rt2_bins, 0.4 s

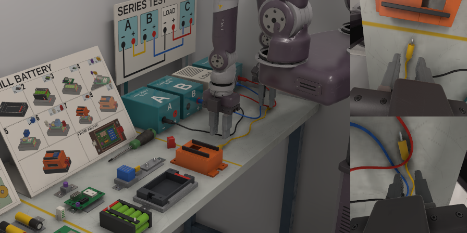R 313 -99 41, -2 -1 -100, -93 -37 2, 23. L 231 217 59, -1 0 -100, 98 18 -1, 30. Base. Camera -736 1294 744, 67 -62 -40, -68 -74 1

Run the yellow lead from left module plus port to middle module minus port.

0 131 120 114 128 127 128 191 129 128 112 129 128 126 173 128 128 128
